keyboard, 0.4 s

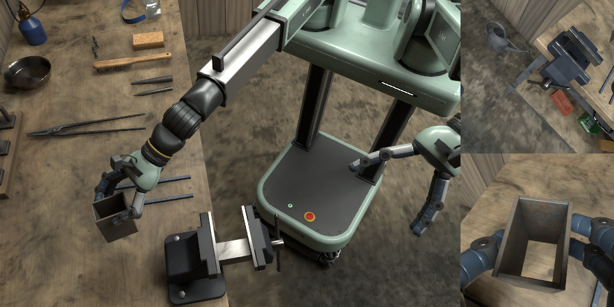R -258 704 377, -64 61 -46, -58 0 81, 45, tips 0 -31 145, 12 33 147, -12 30 146. L 269 576 332, -68 63 -38, -70 -38 61, 126, tips 0 75 145, 12 -74 147, -12 -74 147. Camera 1777, -1 80 59, 100 1 0

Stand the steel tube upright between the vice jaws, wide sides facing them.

R> d35 r37 s7 q16 x15
